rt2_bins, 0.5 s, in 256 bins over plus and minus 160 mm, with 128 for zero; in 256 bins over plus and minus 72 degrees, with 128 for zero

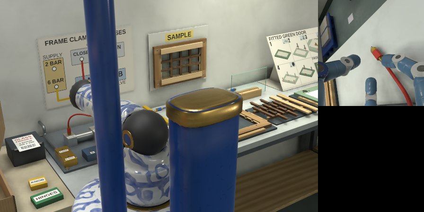R 478 -252 858, -69 -37 -62, 58 23 -78, 35, tips 0 -26 146, 22 13 147, -23 13 147. Base. Camera -719 455 1587, 78 -50 -38, -54 -84 -2

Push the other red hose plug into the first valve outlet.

0 125 126 117 130 135 131 191 128 128 128 128 128 128 128 128 128 128 128 128
